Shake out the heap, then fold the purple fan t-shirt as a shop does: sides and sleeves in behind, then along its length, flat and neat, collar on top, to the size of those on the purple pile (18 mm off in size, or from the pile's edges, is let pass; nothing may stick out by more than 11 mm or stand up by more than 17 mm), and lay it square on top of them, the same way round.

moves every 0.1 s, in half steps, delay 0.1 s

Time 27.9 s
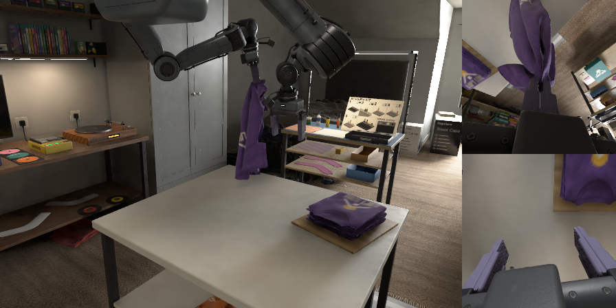C517 R550567525509599512575501434094e555497445 L528527602523596513506485599004e438510572

L498502500
R500500500
hold
hold
hold
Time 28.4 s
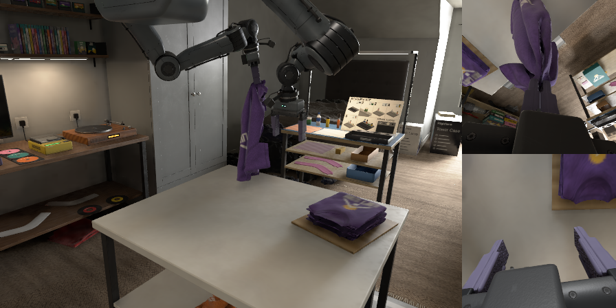C517 R550567524509599510574500433094e556496446 L528527602523597512502487599004e438510572

hold
hold
hold
hold
hold
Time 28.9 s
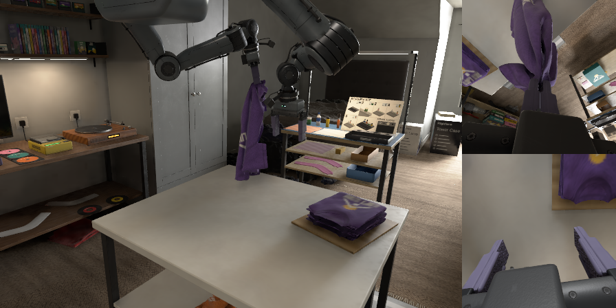C517 R550567525509599511574500433094e556496446 L528527602523597512502487599004e438510572

hold
hold
hold
hold
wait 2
L500524500498494498500
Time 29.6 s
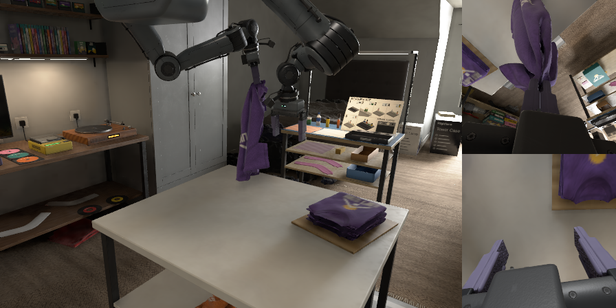C517 R550567525509599511574500433094e556496446 L528527602523597512502487599004e438510572

L500548498496488498500
R498500498498500500500 L498558496496486498500
R500500500 L498560498498486498500
L498562496498484498500
L495566493496484498500
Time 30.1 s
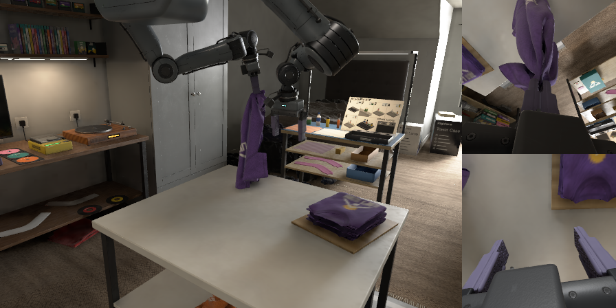C517 R550567524509599510574500433094e556496446 L528539602523597512493489599004e437512567

L489568491496486500500
L482568486496488502500
L474568481496490502500
L467566476496490504500
L461564472496490504500
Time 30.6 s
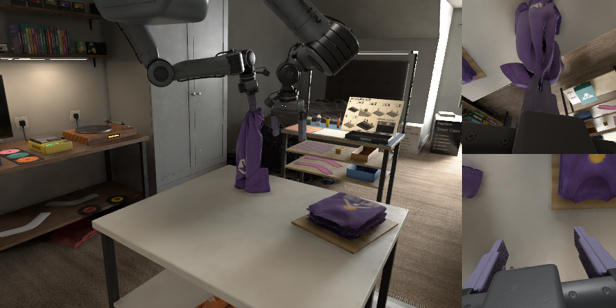C517 R550567524509599510574500433094e556496446 L524558598520597511481493598004e433516558

L459564473494492505500e464516470
L454564471494492505500
L452564469494492505500
L450564467495492507500
L448564468495494511500
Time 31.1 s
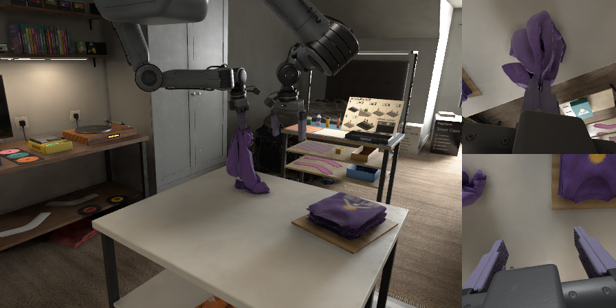C517 R550568524509599510574500433094e556496446 L512576590515599508473497596004e424520550

L446562468495496511500
L442560466495498509500
L440558465495496509500
L439556463495496511500
L440554465495496511500
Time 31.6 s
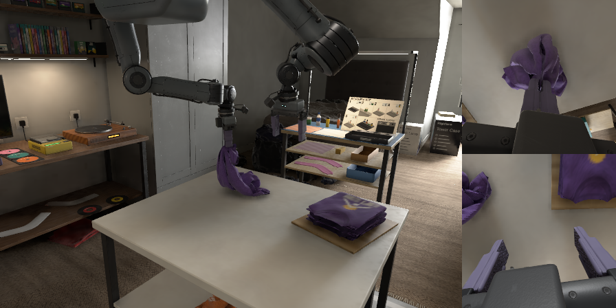C517 R550568524509599510574500433094e556496446 L496593581506600503469499595004e416522542

L438552465495496509500
L438552465495496509500e467502474
L439550463495498509500
L440548465495498511500
L441548462493498511500
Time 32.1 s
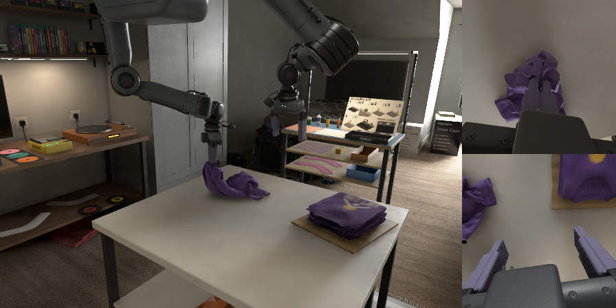C517 R550568524509599510574500433094e556496446 L480608571497600499467500594004e408522535

L441546462493500511500
L444542464493500513500
L444542464493498513500
L446540466493498511500
L448536466495500511500e485498492
